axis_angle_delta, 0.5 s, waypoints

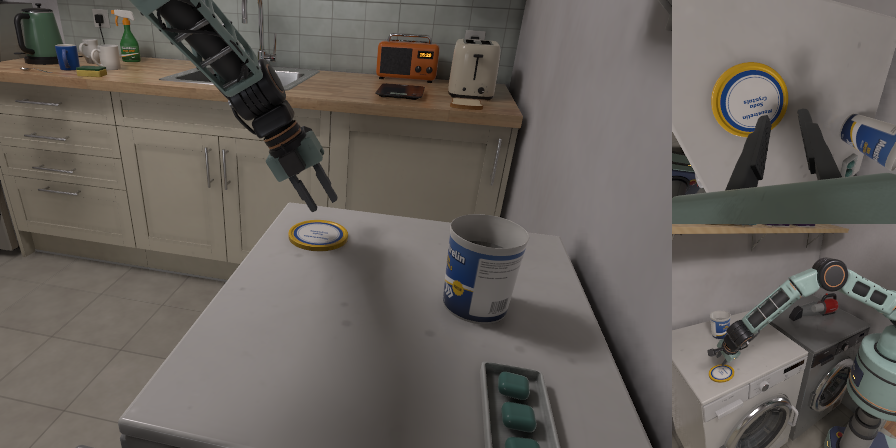R 785 101 64, 42 -30 -86, 69 -51 52, 30. Camera 368 -558 415, 50 75 -44, 84 -54 4

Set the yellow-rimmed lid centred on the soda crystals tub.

position: 0.3 -0.1 -0.6; rotation: -0.83 -0.30 -0.48 0.5
